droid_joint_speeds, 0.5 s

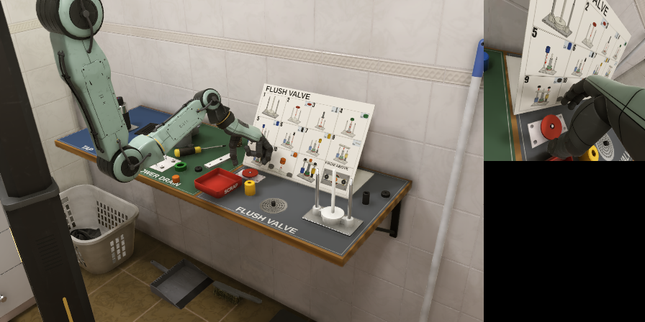R joints -14 1 107 -25 -80 40, 569 47 67, 0 -1 -100, 88 -48 0, 77, tips 20 8 149, 30 104 150, 8 104 150, -13 48 80. Torso joints 776. Base. Camera -185 -1135 802, 46 75 -47, 84 -55 -6

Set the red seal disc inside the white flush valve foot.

[0.00, -0.01, -0.06, -0.01, 0.06, 0.04, 0.39, 0.000, 0.010, 0.000, -0.001, -0.008, 0.000, 0.000, -0.010, 0.000, 0.000, 0.000, 0.000, 0.000, 0.000, 0.000, 0.000]
